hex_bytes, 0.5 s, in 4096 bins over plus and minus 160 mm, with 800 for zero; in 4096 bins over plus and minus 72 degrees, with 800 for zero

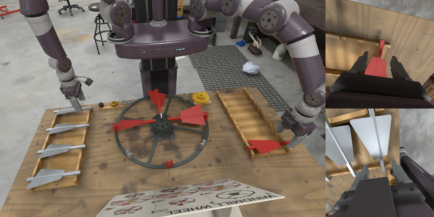R -413 589 623, 0 100 0, -14 0 99, 68. L 477 593 413, 1 100 -1, 14 -1 -99, 64. Base. Camera 672, -1 71 70, 100 2 0

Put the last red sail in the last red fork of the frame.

80080080080080080046D8127FF98A8058007F2B96800800800
